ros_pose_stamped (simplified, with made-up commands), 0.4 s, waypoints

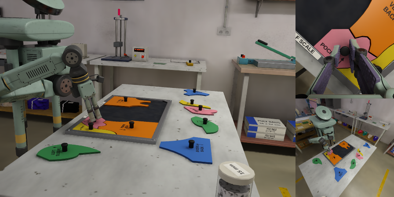R 514 -184 41, 19 24 -95, 77 -63 0, 18. Base. Camera 999 -1068 387, -28 92 -26, 95 30 4
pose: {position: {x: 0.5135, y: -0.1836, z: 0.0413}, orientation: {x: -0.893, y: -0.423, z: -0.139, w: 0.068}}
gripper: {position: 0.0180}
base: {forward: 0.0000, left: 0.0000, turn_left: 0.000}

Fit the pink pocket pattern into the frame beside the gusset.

pose: {position: {x: 0.5135, y: -0.1835, z: 0.0413}, orientation: {x: -0.893, y: -0.423, z: -0.139, w: 0.068}}
gripper: {position: 0.0282}
base: {forward: -0.0001, left: 0.0001, turn_left: 0.000}
